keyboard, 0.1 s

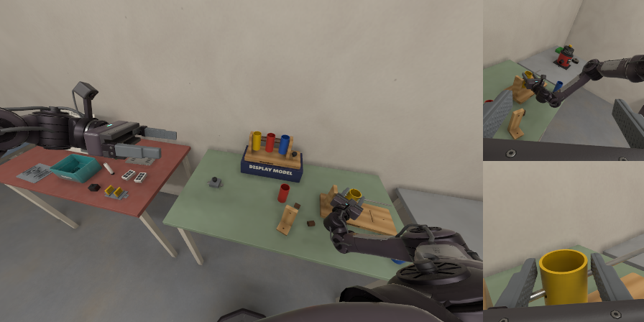R 534 640 461, 74 2 67, 67 0 -74, 59. L -174 218 297, 98 19 5, 10 -30 -95, 110. Base. Camera 797, 0 68 74, 100 0 0

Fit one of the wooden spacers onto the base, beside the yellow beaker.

R> a2 r2 s1 z5
